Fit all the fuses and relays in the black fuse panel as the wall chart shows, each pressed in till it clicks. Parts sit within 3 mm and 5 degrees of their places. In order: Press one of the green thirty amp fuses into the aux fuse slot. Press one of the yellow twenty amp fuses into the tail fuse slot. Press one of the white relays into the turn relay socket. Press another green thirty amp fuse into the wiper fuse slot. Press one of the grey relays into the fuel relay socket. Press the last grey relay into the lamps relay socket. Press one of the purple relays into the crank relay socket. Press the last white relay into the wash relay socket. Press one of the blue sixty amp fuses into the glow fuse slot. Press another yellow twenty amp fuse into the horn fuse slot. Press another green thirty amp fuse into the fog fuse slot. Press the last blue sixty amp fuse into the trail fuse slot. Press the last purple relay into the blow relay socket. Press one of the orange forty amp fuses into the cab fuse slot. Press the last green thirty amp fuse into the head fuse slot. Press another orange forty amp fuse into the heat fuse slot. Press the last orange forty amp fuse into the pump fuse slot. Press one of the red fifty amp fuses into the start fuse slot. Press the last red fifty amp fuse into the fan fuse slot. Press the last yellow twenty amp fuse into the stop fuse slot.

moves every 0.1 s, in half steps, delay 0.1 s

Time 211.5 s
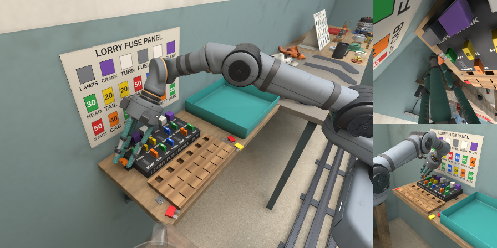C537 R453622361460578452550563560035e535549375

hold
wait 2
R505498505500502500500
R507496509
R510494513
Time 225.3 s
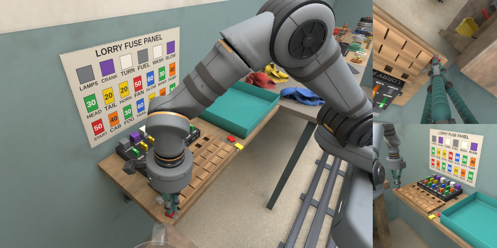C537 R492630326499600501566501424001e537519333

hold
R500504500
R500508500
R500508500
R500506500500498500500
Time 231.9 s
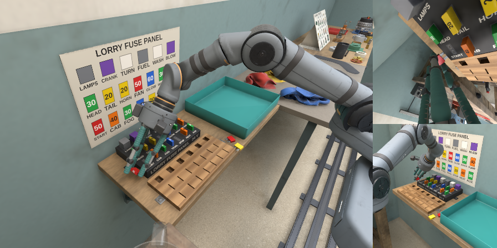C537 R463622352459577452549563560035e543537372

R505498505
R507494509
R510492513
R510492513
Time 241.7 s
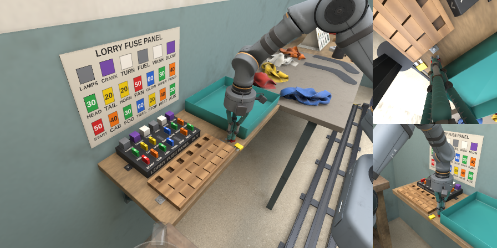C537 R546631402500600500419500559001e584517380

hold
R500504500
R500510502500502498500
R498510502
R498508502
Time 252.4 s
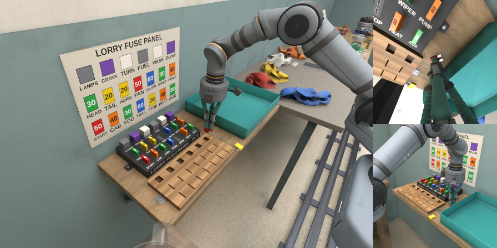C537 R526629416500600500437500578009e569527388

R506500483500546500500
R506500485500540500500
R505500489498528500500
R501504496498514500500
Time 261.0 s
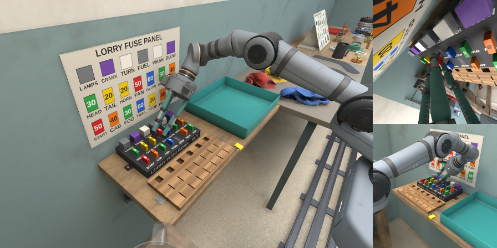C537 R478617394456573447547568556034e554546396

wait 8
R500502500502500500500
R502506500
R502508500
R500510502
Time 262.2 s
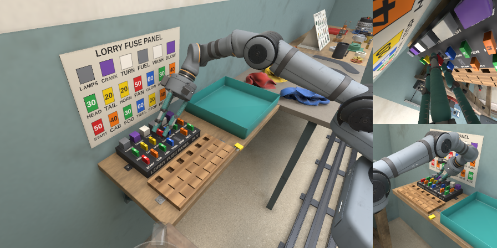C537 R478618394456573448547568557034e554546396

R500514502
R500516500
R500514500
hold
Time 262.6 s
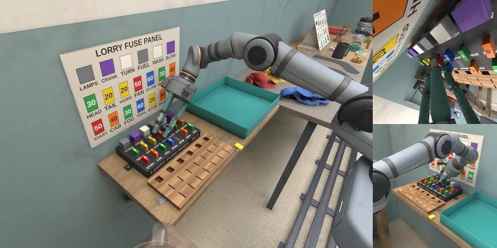C537 R478620394456573448547568556034e554547397

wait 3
R498514498
R497520496
R497526496
R495532495
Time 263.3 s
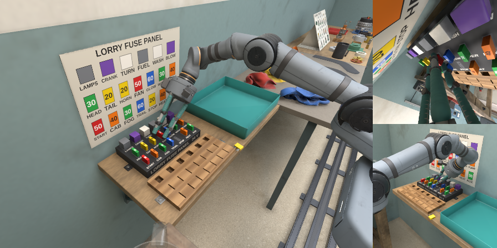C537 R478620394455573448547568556034e554548397

R495534495
hold
R497520494
R498510498
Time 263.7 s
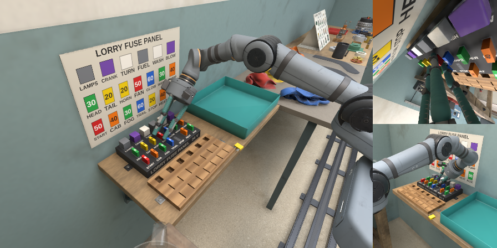C537 R478621394455573448546569556034e554549397

R500504500
R502496500
hold
hold
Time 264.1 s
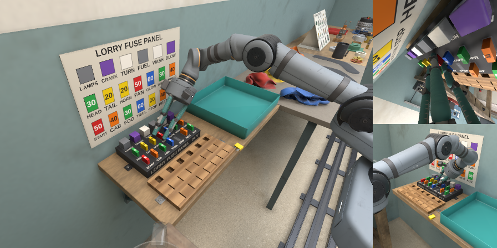C537 R478621394456573448547568556034e554548397

hold
hold
R502498502500500500510
R502500502500500500508
hold
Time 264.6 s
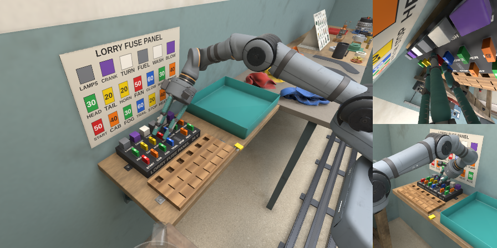C537 R478621394456573448547568557040e554548397

hold
hold
hold
hold
hold
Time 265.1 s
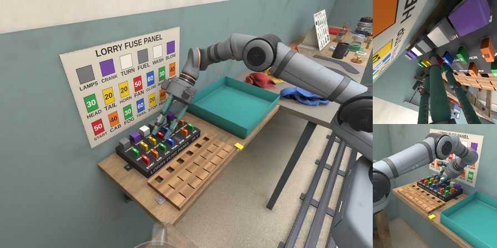C537 R478621394456573448547568557042e554548397

R500488500
R502470500
R514450500506496497500e517464490
R532440499513492494500e524446484
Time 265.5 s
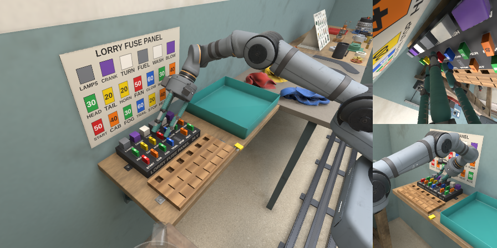C537 R479617394456574449547568557042e554546396

R557452500525486490500
R579472501535478487500
R589488500540472482500
R593496501544468480500
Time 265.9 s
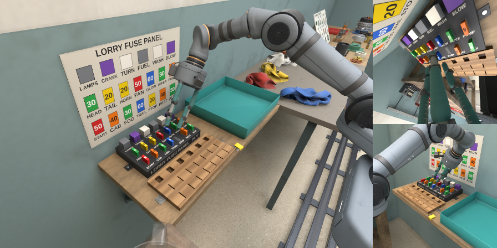C537 R495608394470588463542547578042e563528389

R595500501543466476500
R597500502542464472500
R595502503540464470500
R593502501538464468500
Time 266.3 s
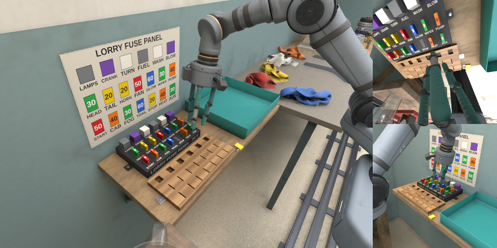C537 R512608394491598485528517595042e568518380

R595504501535464465500
R595508501533464463500
R595522501531464459500
R595536503528466458500
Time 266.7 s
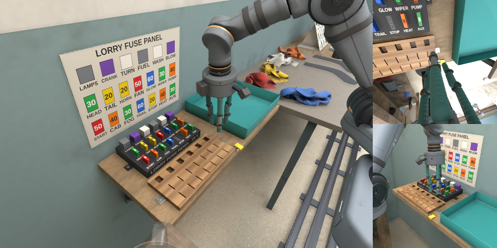C537 R533609394516598511503488599042e571511370

R589550502525470460500
R581560503521474465500
R559560502515482476500e469538482
R535552501506490485500e477534493
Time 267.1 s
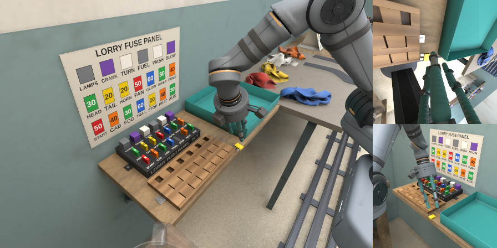C537 R551620394536587533477474594042e567514363

R516536500e484526500
R504522499500500498500
R500510498
R500504500
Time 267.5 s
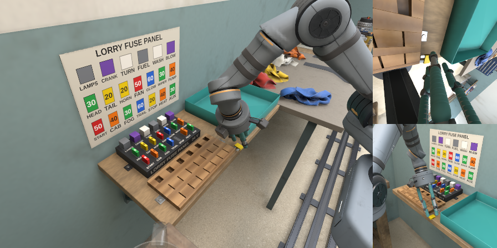C537 R554627394539585535473474593042e563519362

hold
hold
hold
R500514500500500500503
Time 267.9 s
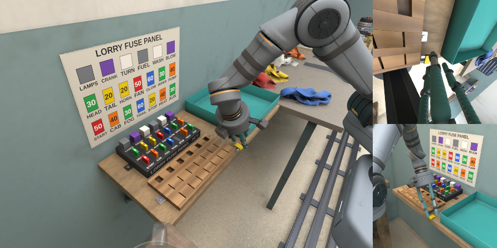C537 R554627394539585535474474593042e563520362

R500524500500498502492
R500520500
R500508500
hold
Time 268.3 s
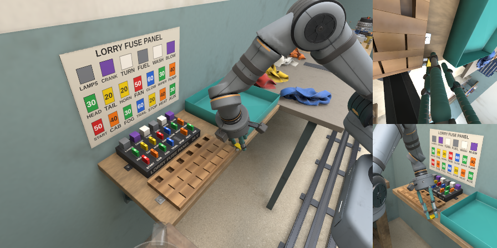C537 R554631394538585536473474593035e562522363

hold
R500484500500500498500
R494466503503500495500
R475456512514496488500
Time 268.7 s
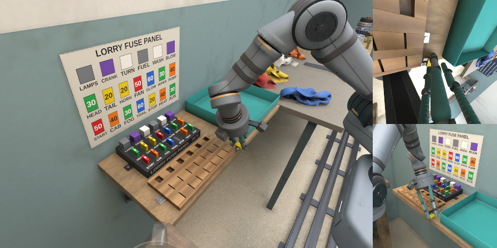C537 R553627394539584536473473592035e562520362

R456460520525490478500
R437478529536486467500
R428496536543484460500
R439508529538488466500
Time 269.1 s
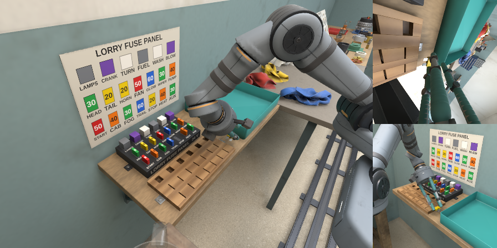C537 R544622399550568554460463584035e550526358

R458512518527490478500
R481514511515494490500
R495518505
R500514502
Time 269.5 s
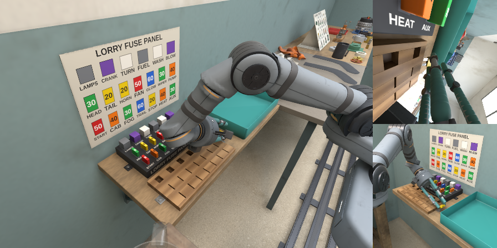C537 R536625403556550566451457575035e533543352

R498506500
hold
hold
hold
R497496496495500505500
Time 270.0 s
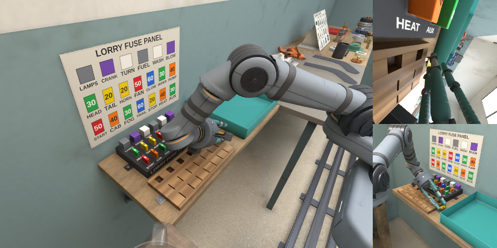C537 R536626403556551566450457575035e533543352

R495492493487500510500
R493488491482500515500
R490488489478500517500
R490490487476500518497
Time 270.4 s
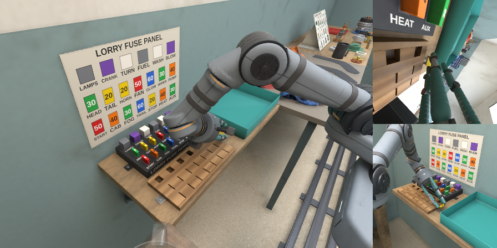C537 R535624402551561561454460579036e536537354

R490494487476500518500
R492498489480500517500
R493500491484500512490
R495500497491500507500
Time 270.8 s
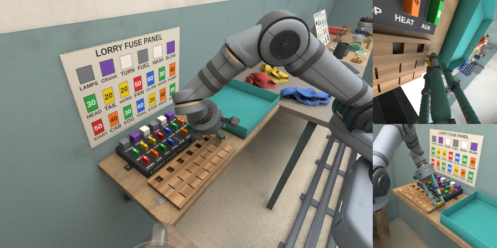C537 R533623399541577549458468585035e546527358

hold
R500500500
hold
hold
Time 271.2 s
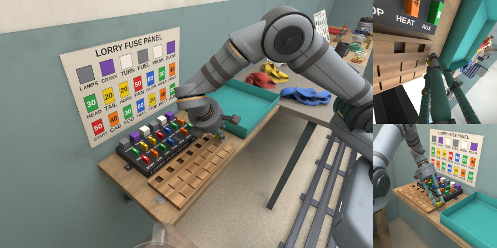C537 R533623399540578548459468585034e547526359

R500484498
R498466498
R483446496e510484497
R463438495500502498500e491490493
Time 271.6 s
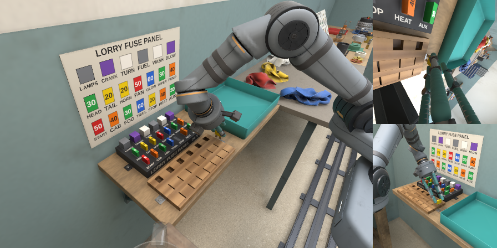C537 R533618399540578548459468585034e548524358

R436454491501502496500
R411476486505500495500
R398492482507500495500
R397498482508498497500
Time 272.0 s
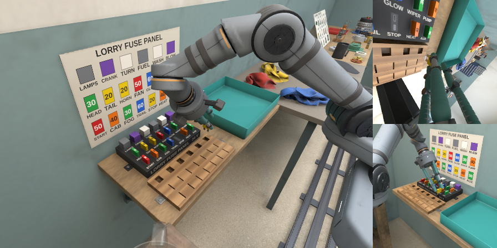C537 R517610397542577548459469586034e541526356

R401504484506498497500
R407510487506498497500
R432522489
R459532494
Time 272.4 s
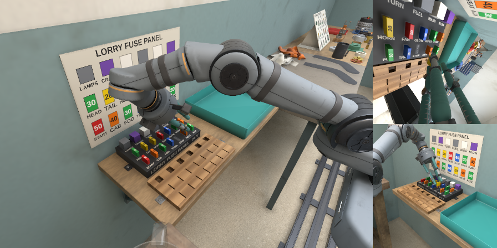C537 R496612394545574551458467585034e520544347

R482528501
R494520501
R498512500
hold
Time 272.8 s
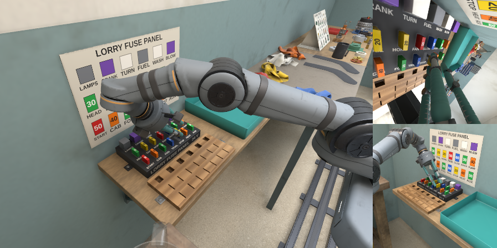C537 R494616394544573552457466584034e518548346

hold
hold
R500504500
R500508500
R500510500500500502500
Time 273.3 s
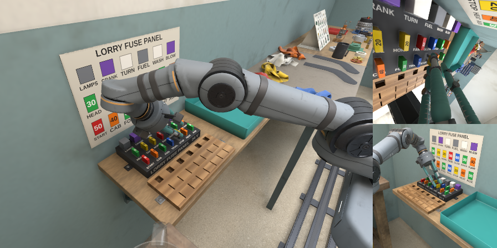C537 R494617394544574552457466584034e518549346

R500510500
R500514500
R498518500
R498516502
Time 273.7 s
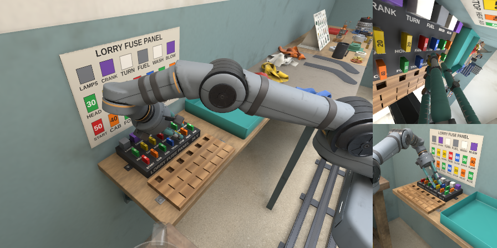C537 R494619393543574552458466584034e518550346

hold
hold
R500516502
R501522504
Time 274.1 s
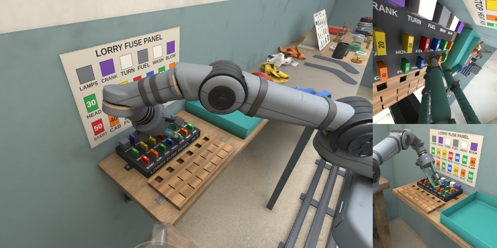C537 R494619393543574552458466584034e518550346

R503528506
R503532508
R503528508
hold
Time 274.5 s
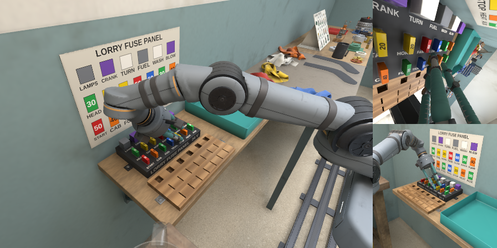C537 R494620393543574552458465584034e518551346

R501520506
R501512504
R498504502
R498498500
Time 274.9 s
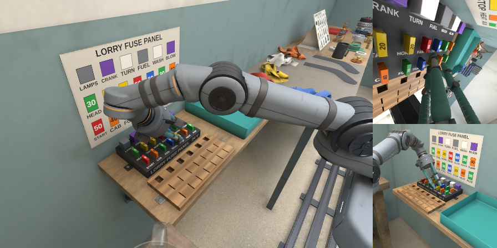C537 R494620393543574552458465584034e518550346

hold
hold
R498498500500500500510
R498500500500500500508
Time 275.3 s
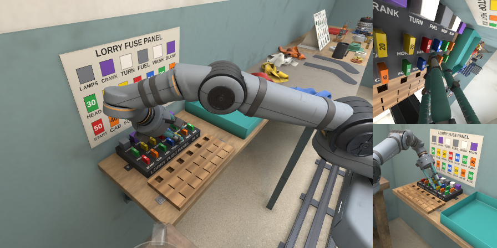C537 R494620393543574552458466584034e518550346

hold
hold
hold
hold
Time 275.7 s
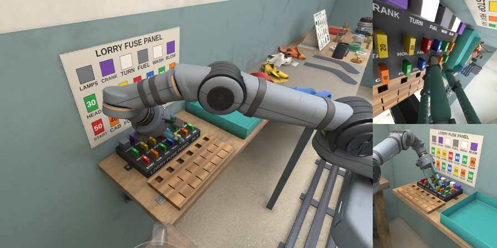C537 R493620393543574552458466584042e518550346

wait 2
R500488500
R500472500500500500540
R502450500498500500540
R508434499496500503540
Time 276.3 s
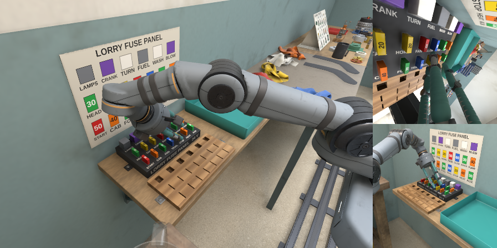C537 R493618393543574552458466584042e518549346

R524424499486500512540e551416529
R544422498473500522540
R571426500454502535536
R582436494443502542500
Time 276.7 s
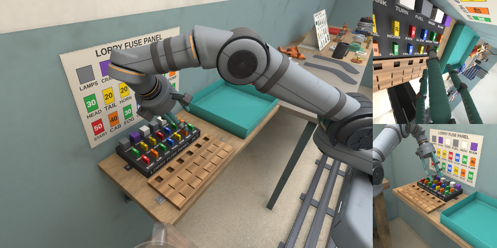C537 R500600393533585541460473588077e538524355

R582456492444500544500
R571478490449500538500
R548494493463502525500
R524500497478502515500
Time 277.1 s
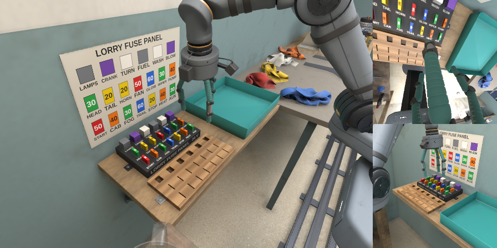C537 R516592391504600506465496594100e569508368

R510506497
R504508497
R500506500
R500504500
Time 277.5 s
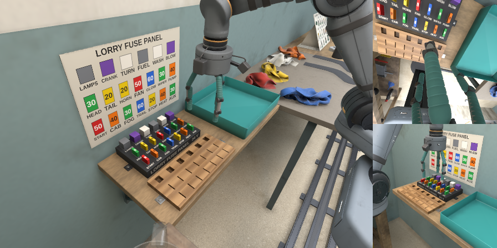C537 R518593391500600500466500594099e572507369

hold
hold
hold
hold
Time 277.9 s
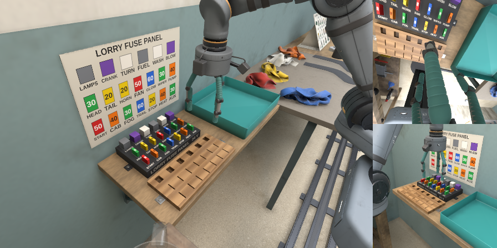C537 R518593391500600500466500594100e572507369

hold
hold
hold
hold
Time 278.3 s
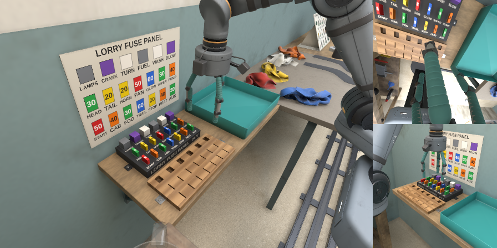C537 R518593391500600500466500594100e572507369

hold
hold
hold
hold
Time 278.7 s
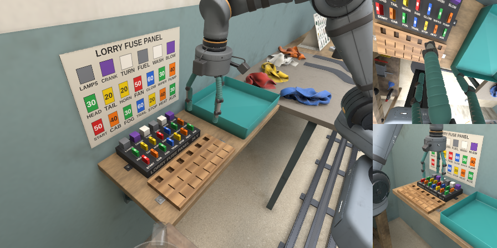C537 R518593391500600500466500594100e572507369

done
